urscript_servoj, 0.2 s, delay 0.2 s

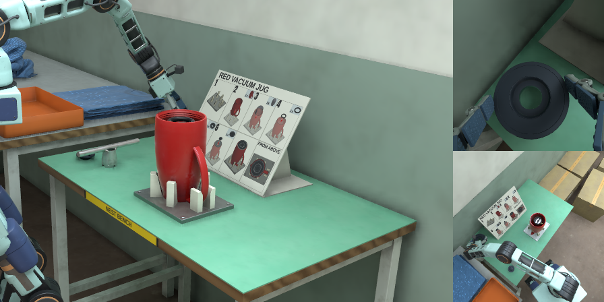R joints -20 74 24 64 -80 49 -73, 698 275 791, 53 -23 -82, -41 -91 -1, 116. Torso joints 386. Base. Camera -118 -1653 1391, 43 85 -32, 90 -44 5
servoj([-0.3558, 1.2893, 0.4256, 1.1189, -1.3926, 0.8477, -1.2686])
rq_move(40)
set_torso([0.386])
set_base([0.000, 0.000, 0.0000])

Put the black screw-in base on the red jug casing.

servoj([-0.3098, 1.0526, 0.4667, 1.3410, -1.3259, 0.9306, -1.2358])
rq_move(70)
set_base([0.000, 0.000, 0.0001])
